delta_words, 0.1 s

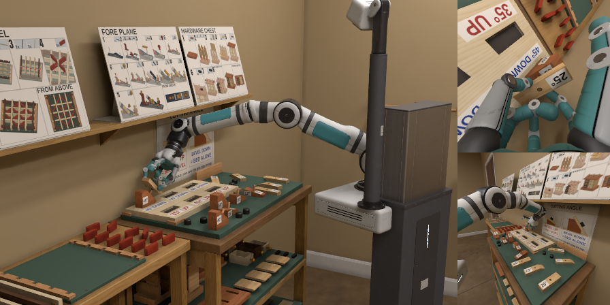R -265 562 1976, -34 73 -59, -86 0 50, 36, tips 0 -16 146, 110 -35 131, 18 25 146, -18 26 147, 20 7 93. Base. Camera 1473, 0 22 98, 100 0 0

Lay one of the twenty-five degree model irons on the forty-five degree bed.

R left 1 down 1 close 15t500507496i502499498m500494498r501493498l500500501 B500500500
